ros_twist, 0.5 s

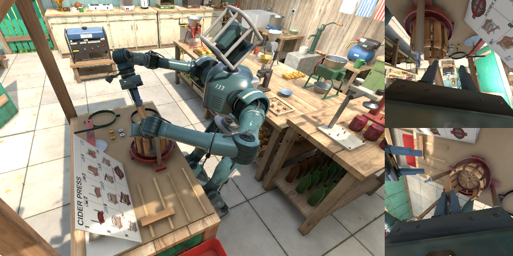R 493 -39 340, -12 43 -89, 40 -80 -44, 9. L 523 106 283, 8 -72 -69, 96 -12 25, 50. Base. Camera 621 760 846, -36 -68 -64, -90 43 5

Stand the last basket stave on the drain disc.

right_twist: {linear: {x: -0.166, y: -0.018, z: -0.152}, angular: {x: -0.47, y: -0.40, z: 1.34}}
right_gripper: {position: 0.000}
left_twist: {linear: {x: 0.047, y: 0.214, z: -0.172}, angular: {x: 0.55, y: -0.87, z: -1.04}}
left_gripper: {position: 0.050}
cmd_vel: {linear: {x: 0.000, y: 0.000}, angular: {z: 0.000}}
